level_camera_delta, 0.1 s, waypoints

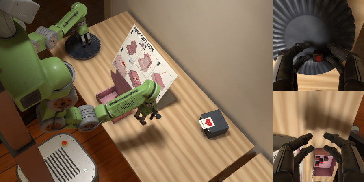R 122 1401 779, 0 100 0, -76 0 -65, 26, tips 18 -21 147, 18 21 147, -18 21 147, -18 -21 147. L -262 1521 1399, 0 100 0, -60 1 80, 39, tips 18 28 147, 18 -27 146, -18 -28 147, -18 28 147. Base. Camera 1547, 4 83 56, 100 -5 0

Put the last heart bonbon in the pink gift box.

R500500500500500500499t500500500i500500500m500500500r500500500 L499501500501500500501t500500500i500500500m500500500r500500500 B500500500
